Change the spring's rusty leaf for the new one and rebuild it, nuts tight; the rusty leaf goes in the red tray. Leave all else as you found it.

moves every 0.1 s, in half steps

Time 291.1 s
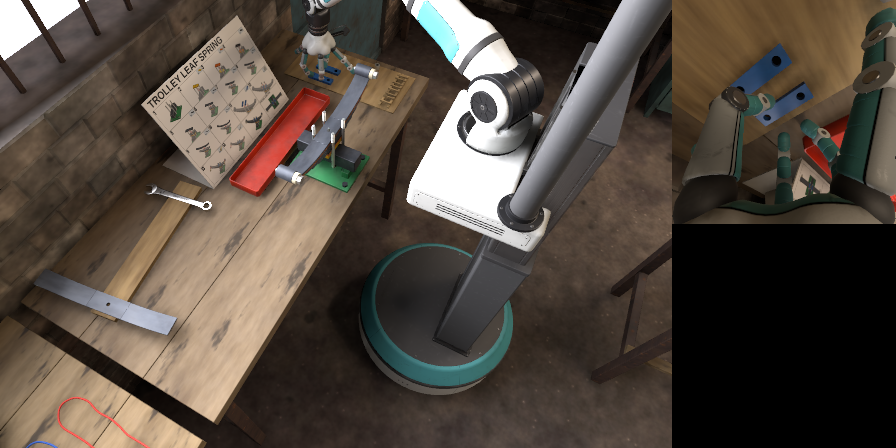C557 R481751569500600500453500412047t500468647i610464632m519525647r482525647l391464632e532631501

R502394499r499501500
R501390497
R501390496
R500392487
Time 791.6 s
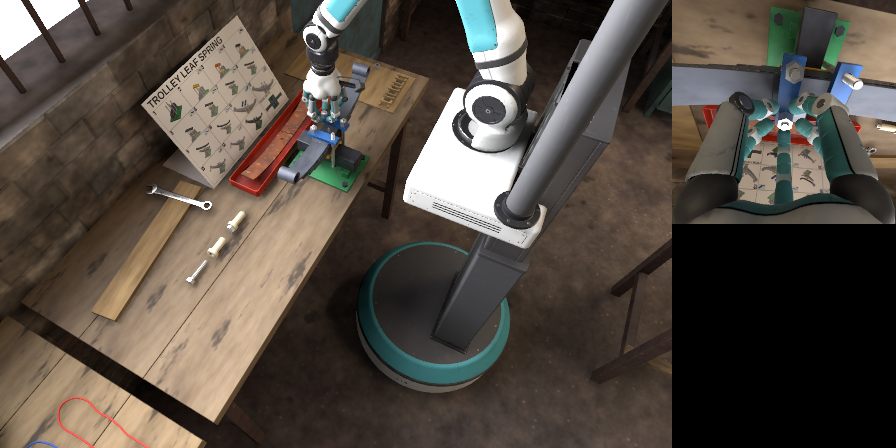C557 R487724488500600500408500462030t500477646i522493646m514519646r487518647l479493647e542581457

R503498501500396500500
R503498501500398500500
R503498501500398500500
R502498499500396500500
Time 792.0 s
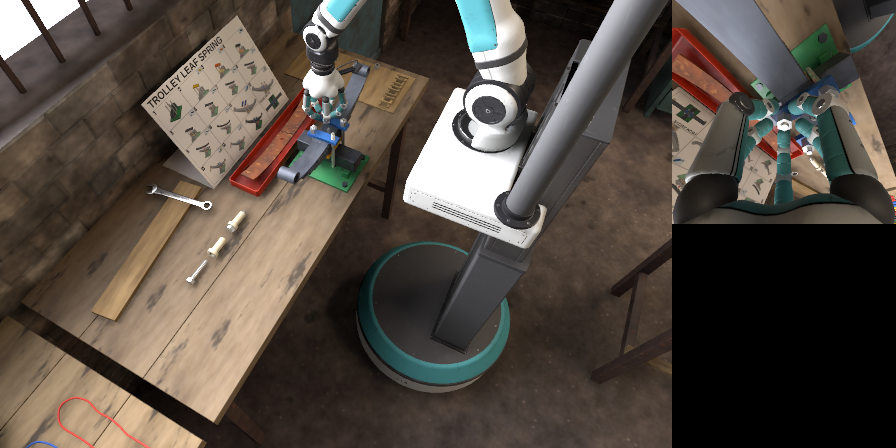C557 R487724488500600500462500407030t500477646i522493646m514519646r487518647l479493647e542581457

R502498499500396500500
R503498501501398502500
R504498501499404503500
R504498501500412500500
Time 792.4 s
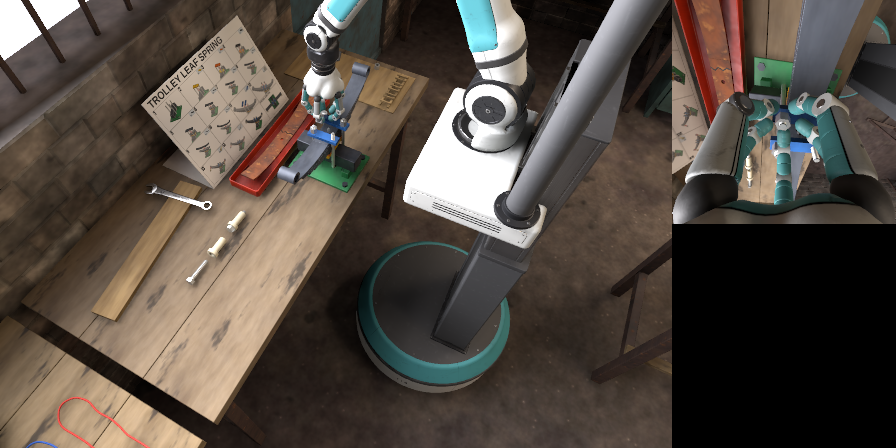C557 R487724488500600500536500407030t500477646i522493646m514519646r487518647l479493647e542581457

R503500501500440500500
R502500499500474500500
hold
hold
Ri501500500
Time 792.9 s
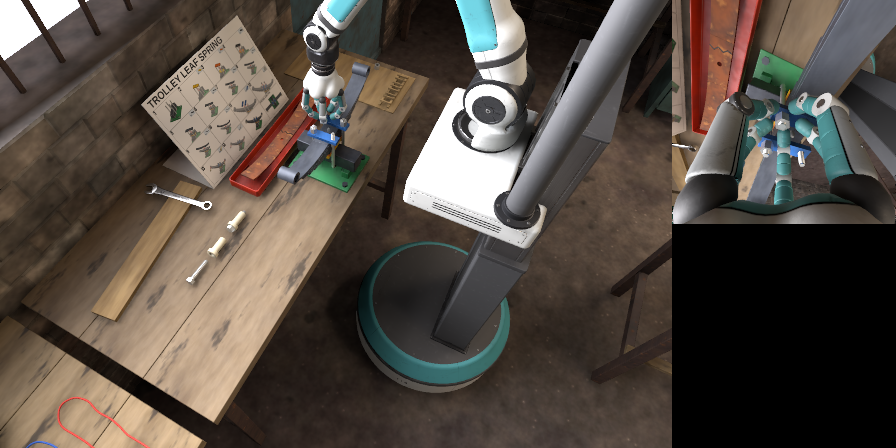C557 R487724488500600500553500415030t500477646i522493646m514519646r487518647l479493647e542581457

R503498501500502500500t500503500i497501500m498497500r502497500l504501500
R503498501500504500500t500505500m497497500r503496500l505502500
Ri496501500m497496500r503496500
R503498501500502500500t500505500i496501500m497496500r503496500l500500499
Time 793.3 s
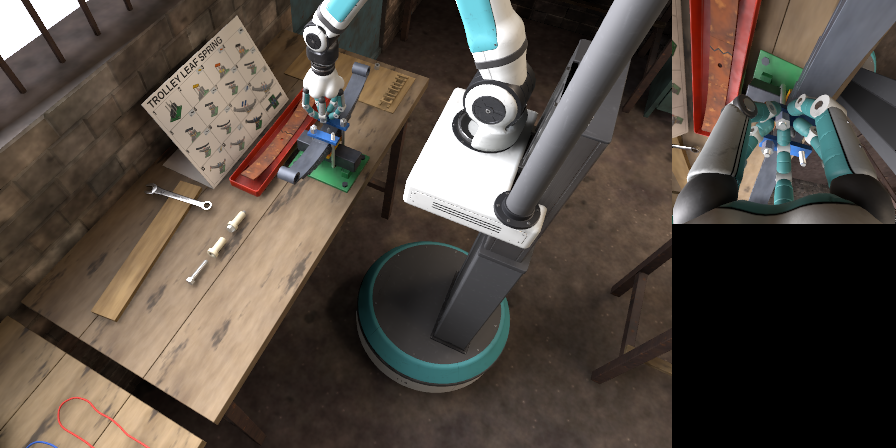C557 R487724488500600500552500414022t500481646i519493646m512516647r489515647l480494648e542581457

R503500501500504500500t500504500i496501500m497496500r503497500l500500499
Ri496502500r501499499
R503498501500504500500t500501499i498501499m499498499r503496498l504501499
R503498501500510500500t500503497i495502496m497495496r505492495l509503496
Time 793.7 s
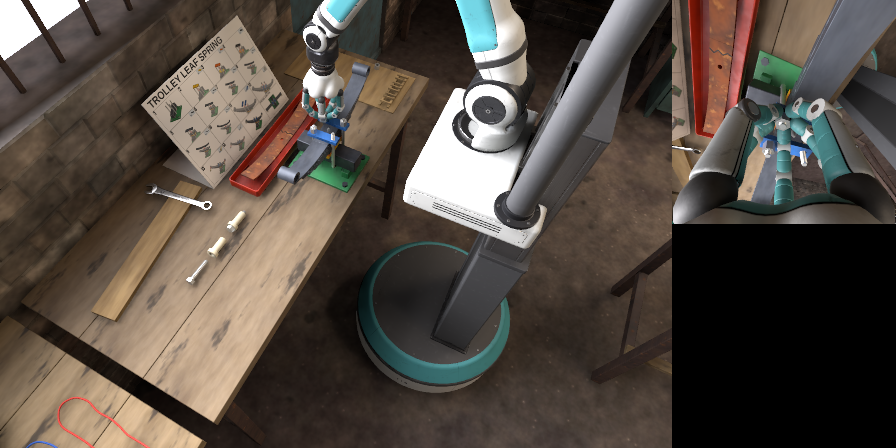C557 R487724488500600500549500413017t500484646i515495646m509513647r490514647l481494646e542581457

R503498501500544500500t500503498i496501497r505493496
R503498501500584500500t500504498i496501498m496495497r506492495l507502497
R503498501501600502500t500505498i495502498m495495497r506491495l507502497
R503498501501602502500t500506497i494503496m494494495r507489493l508502495
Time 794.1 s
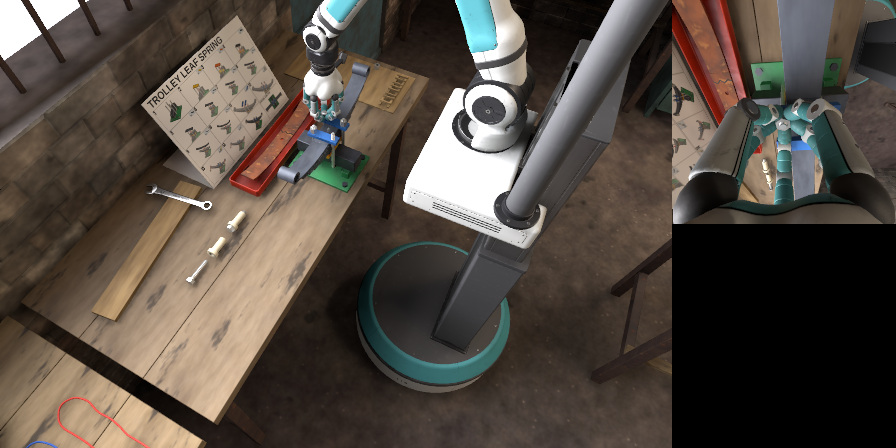C557 R487724488500600500499500400015t500485645i513495644m509511646r491514647l485495645e542581457

R503496501500604500500t500506497i492503495m492493494r507488492l509502495
R503496503500604500500t500507496i491503494m492492493r508486491l511503494
R503496503500604500500l511503494
R503496503500604500500m492492494r504482491
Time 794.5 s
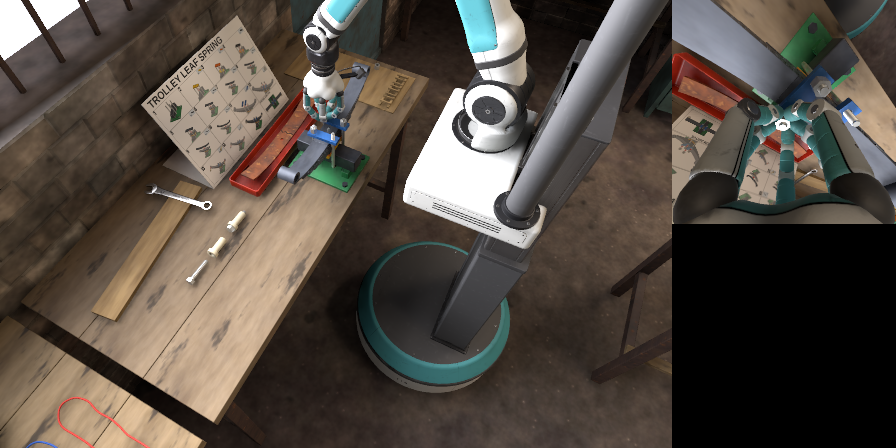C557 R487724488500600500428500430014t500486645i512496644m509511645r496517646l485495645e542581457

R502496506500604500500r501480491
R502496506500604500500i492504495r497479491l512504493
R502496506500604500500t501507496i493504496m492494495r493478492l513504493
R504496505500604500500m492493494r500486493l512504493
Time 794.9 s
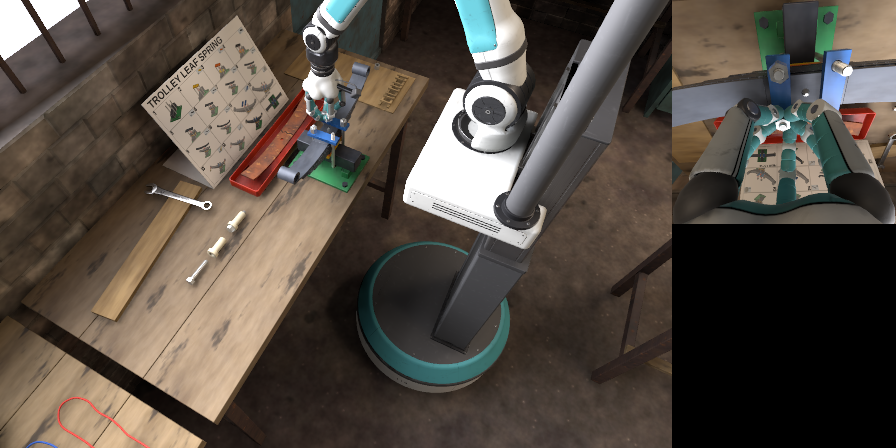C557 R487724487500600500400500502011t500486645i512496643m509509645r499514645l485494645e542581457

R504496507500604500500i492504495m492492493r503488493
R506496506500604500500
R506496504500602500500
R506496504502602499500
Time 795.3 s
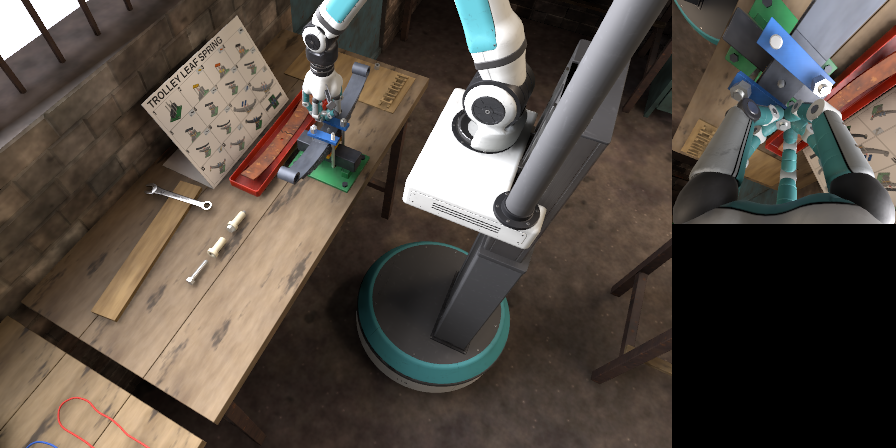C557 R487724488500600499431500572012t500486645i513496644m510509644r500515644l486495645e542581457

R506494504502604499500t500506497i491503495m491491493r502489494l510505494
R508494504500604500500
R508496504500604500500
R508496504500604500500
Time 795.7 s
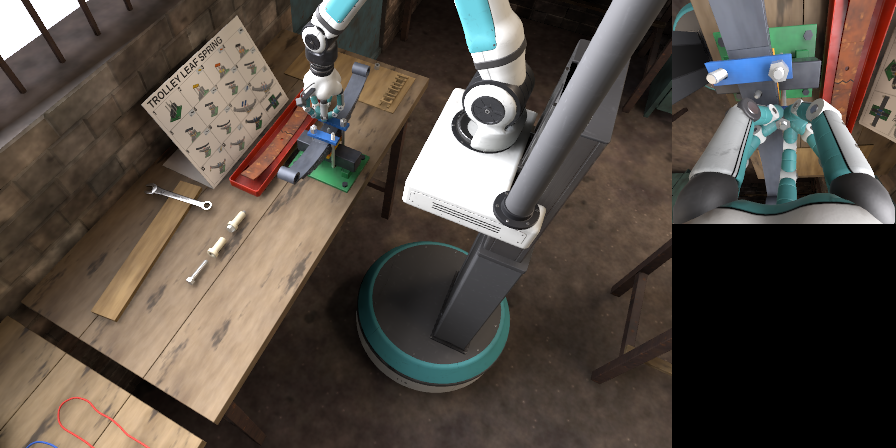C557 R487724488500600500502500600012t500486645i513495644m510508644r501514644l485495645e542581457

R507496502500602500500r502491495l510504494
R509496501500602500500
R509496501500604500500
R507496502500604500500
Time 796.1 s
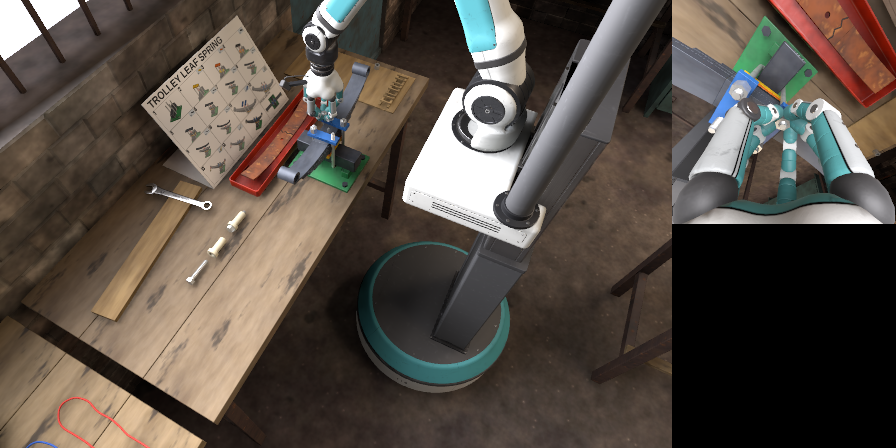C557 R487724488500600500572500569012t500485645i512495644m510508644r501514644l485494645e542581457

R506494500500602500500
R506494500500602500500i491503494m491491492r503492495
R506496500500598500500
R506496500500588500500
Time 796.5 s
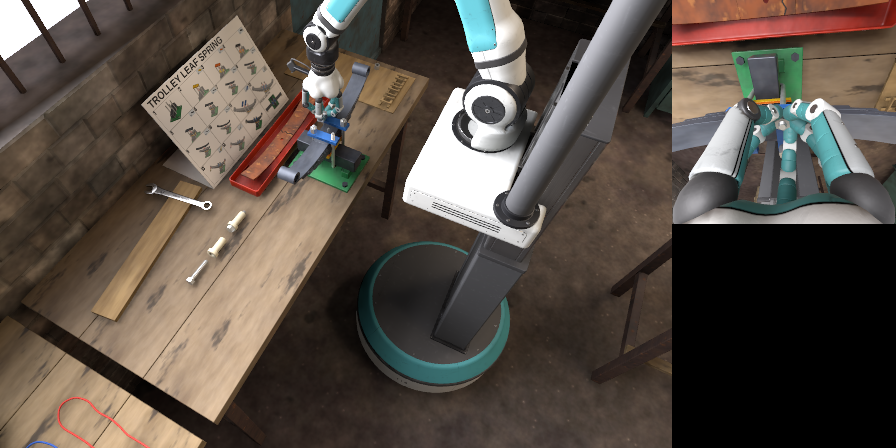C557 R487724488499600500600501499011t500485645i512495644m510508644r501514644l485494645e542581457

R504494499499560498500
R504494499499526498500
Rr504493496l511503494
hold
